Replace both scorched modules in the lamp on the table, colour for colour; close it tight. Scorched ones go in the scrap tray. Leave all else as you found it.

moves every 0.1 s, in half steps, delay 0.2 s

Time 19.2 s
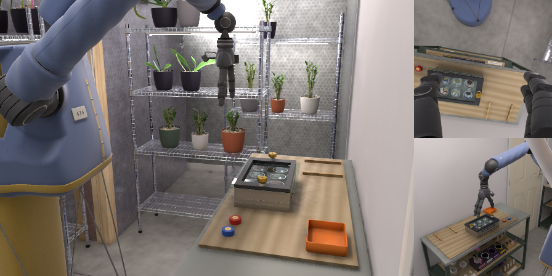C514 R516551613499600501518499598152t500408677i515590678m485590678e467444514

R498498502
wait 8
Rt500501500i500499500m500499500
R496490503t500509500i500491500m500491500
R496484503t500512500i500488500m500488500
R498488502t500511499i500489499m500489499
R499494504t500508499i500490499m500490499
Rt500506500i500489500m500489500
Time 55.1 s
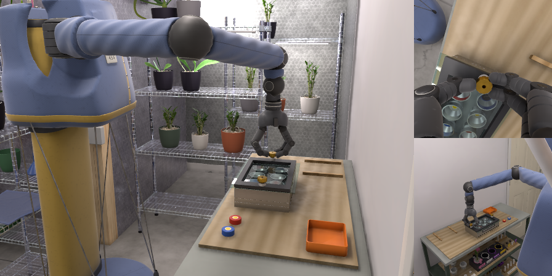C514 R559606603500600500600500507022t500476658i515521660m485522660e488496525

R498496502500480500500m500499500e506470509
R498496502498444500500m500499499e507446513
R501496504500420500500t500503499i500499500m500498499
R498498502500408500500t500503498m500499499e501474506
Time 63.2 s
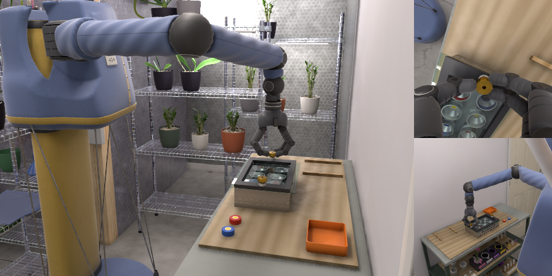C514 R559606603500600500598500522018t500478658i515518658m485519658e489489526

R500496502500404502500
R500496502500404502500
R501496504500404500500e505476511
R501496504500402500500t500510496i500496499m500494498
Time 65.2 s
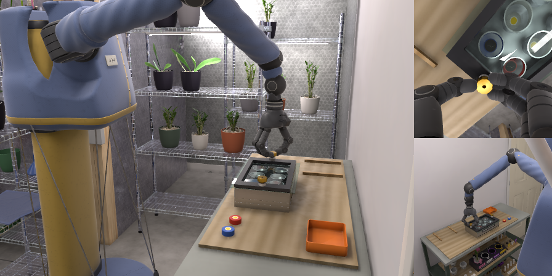C514 R560606603500600500419500442017t500479658i515518659m485518659e492456542

R495498503500396500500
R497498503500400500500
R496498501500398500500
R496498501500398500500e506468544
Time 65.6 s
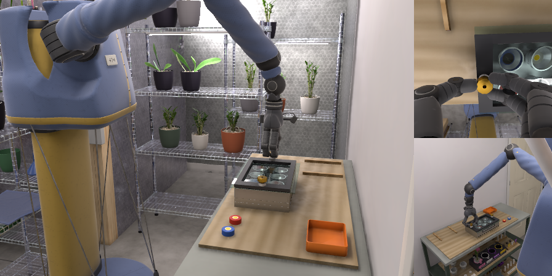C514 R560606603500600500482500402017t500480658i515519659m485519659e492448549

R498498500498402500500
R498492502498434500500e503486522
R498488502500478500500e500506492
R498490500i500494497m500494498e499510486
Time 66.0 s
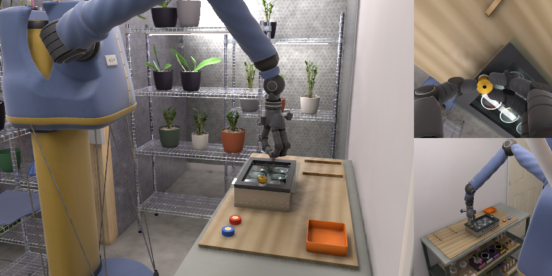C514 R559605603500600499555499416017t500480658i515519659m485519659e492441557

hold
R498496502
hold
hold
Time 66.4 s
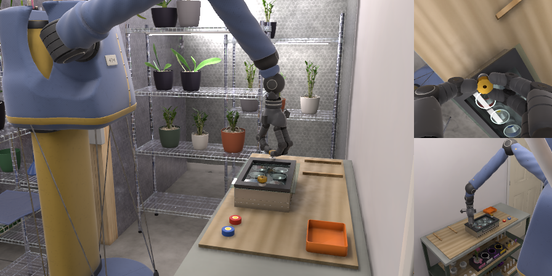C514 R559604602500600500556500417017t500480658i515519659m485519660e492442555

hold
R498482502500504500500e498512482
R496468511500514500500e494522464
R493472543500542500500e504558454
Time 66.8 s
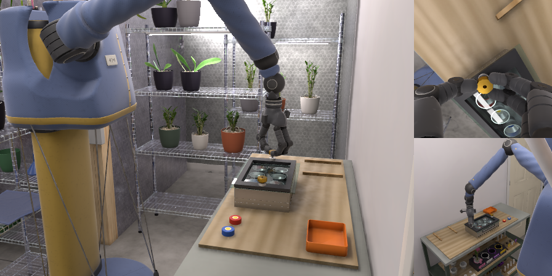C514 R559604603500600500556500417017t500480658i515519659m485519660e491442554

R490484576500570500500e519572477
R491494588500584500500
R491500588500586500500
R490504584500586500500
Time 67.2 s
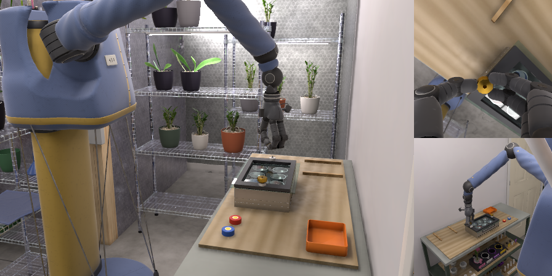C514 R558599616500600500512500401017t500480658i515519659m485519660e494453549

R491504578500586500500
R489502578500588500500
R491502578500586500500
R491504578500588498500e525540537
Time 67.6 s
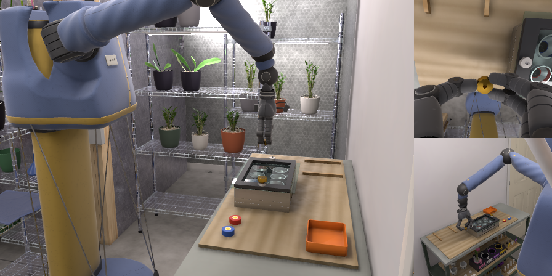C514 R556600631499600500455500411017t500480658i515519659m485519660e500463555

R490504582500590498500
R490502584500588500500
R491506586500588500500
R491518588500590498500
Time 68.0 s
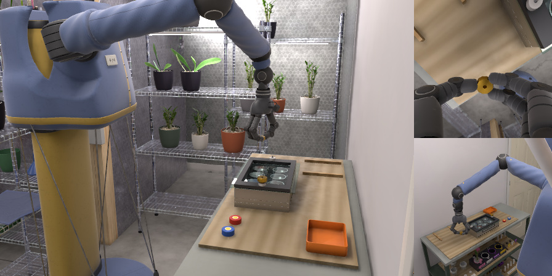C514 R555601649500600500409500458017t500480658i515519659m485520660e505472564

R491530586500586498500e524554560
R492560565502558500500e519536559
R495590534500524500500e514540546
R498590511e510552526
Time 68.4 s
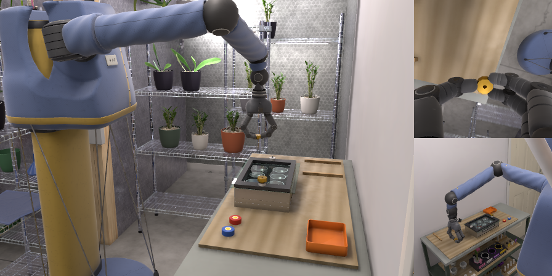C514 R553610668499600500403499524017t500480658i515519659m485520660e510482577

R496574501e506552507
R500546500502500498500e503534503
R496532501
R497514503
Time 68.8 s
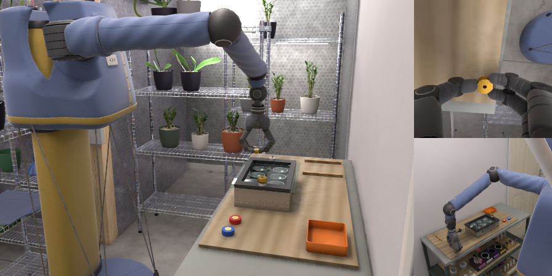C514 R553626669499600500404499526017t500480658i515519659m485520660e512491581

R498502502
hold
hold
Rt500504498i500496498m500496498
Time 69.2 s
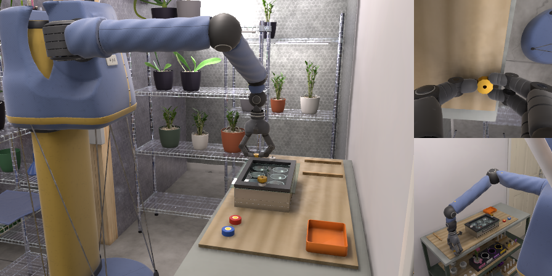C514 R553628669500600500404500526017t500480658i515519659m485519659e512492581

Rt500501500i500499500m500499500
Rt500499500i500501500m500501500
Rt500498500i500503500m500503500
Rt500497499i500504500m500504500
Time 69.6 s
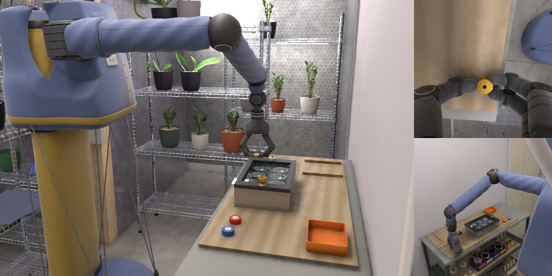C514 R553629669500600500404500526018t500479658i515519659m485520659e512492581

Rt500492500i500508500m500507500
Rt500491500i500509500m500509500
Ri500506501m500506501
Ri500503501
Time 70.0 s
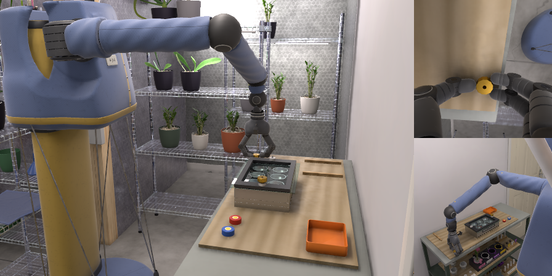C514 R553629669500600500404500526033t500471658i515527659m485527660e512492581

hold
Rt500500501
hold
R498490502
R498472502
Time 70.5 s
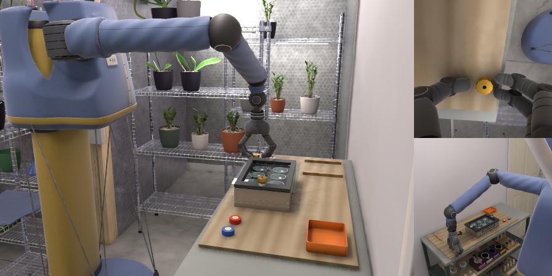C514 R553629669500600500404500526039t500468659i515529660m485530660e512492581

R498448502
R498424502
R496408493500506500500
R496404474500516500500e486442466
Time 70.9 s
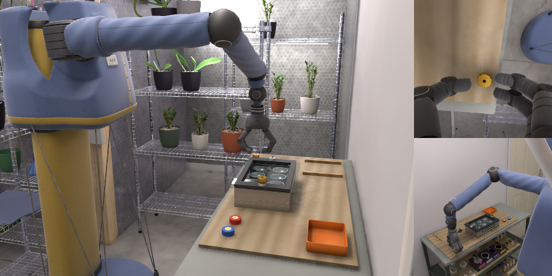C514 R553619669500600500404500526039t500468659i515529660m485530660e511486580

R494420448500532500500
R490452420500550502500
R489476398500564502500e471476418
R490488394500570502500e467474419
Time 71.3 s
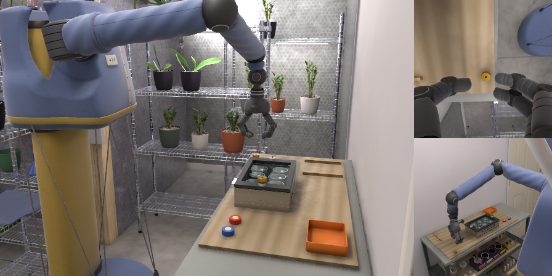C514 R551602658501600501413500549039t500468659i515530660m485530660e507477566

R491486395498576500500e466498411
R488488394498578500500e463518408
R488488394500580500500e459496419
R489490396500582500500e454478424
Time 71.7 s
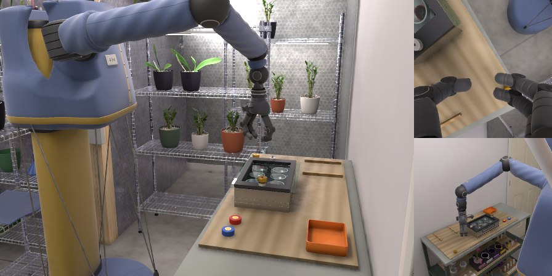C514 R549600631500600501460500592039t500468659i515530660m485530660e498474546

R489488396500584500500e455494426
R488488394500586500500e451512421
R488488394500586500500e447516418
R490488394500586500500e448492434
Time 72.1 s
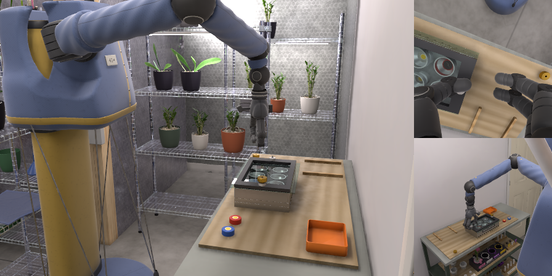C514 R548598610501600501516499599039t500468659i515530660m485530660e487472528

R490488394498586500500e448484440
R489486396498584500500e445500437
R488488394500584500500e442512435
R488488394500582500500e441514438
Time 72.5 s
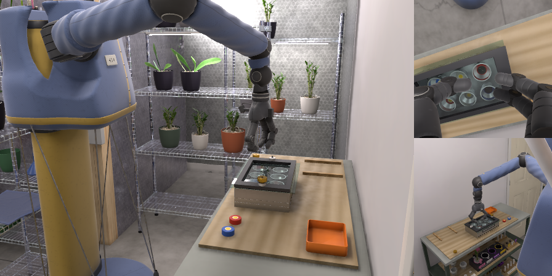C514 R546595586501600500573499568039t500468659i515530660m485530660e475471513

R489488396500578500500e446498451
R489488396498576500500e448484459
R489486398498570500500e450494460
R490488400500566500500e450510458
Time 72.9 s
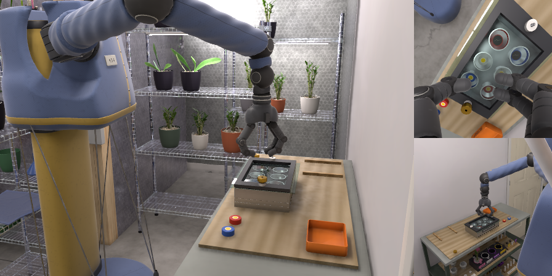C514 R544593562500600500599500514039t500468659i515530660m485530660e461470500

R492488410500556500500e455512463
R491492434498536500500
R495492460498520500500
R497494486
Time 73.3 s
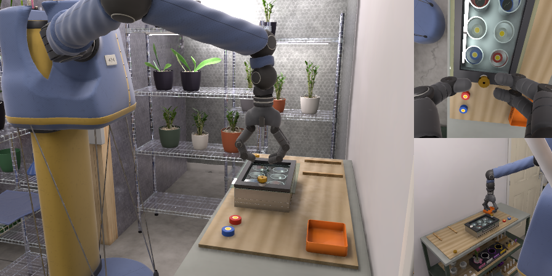C514 R542592542500600501596500473039t500468659i515530660m485530660e451471492

hold
hold
hold
R498520502500500498500
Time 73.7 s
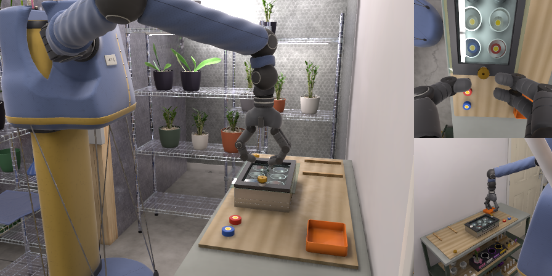C514 R542592540500600500595500470039t500468659i515530660m485530660e450471492

R500542502500502498500
R500550502
R501548504e513524505
R499540504
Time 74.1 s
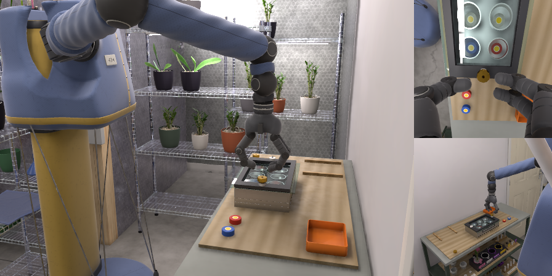C514 R542601540500600500595500469039t500468659i515530660m485530660e452476492

R497528503
R496514501
hold
hold
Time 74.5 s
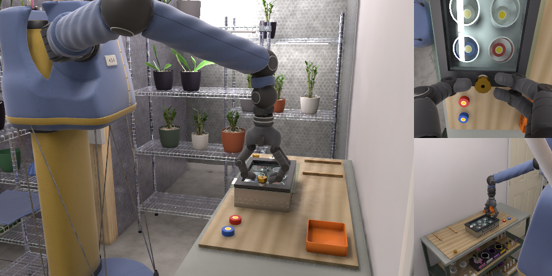C514 R542607540500600500595500469039t500468659i515530660m485530660e453479492

hold
Rt500509500i500492500m500491500
Rt500513500i500488500m500488500
R498498502i500488500m500487500
Rt500497499i500500499m500500499
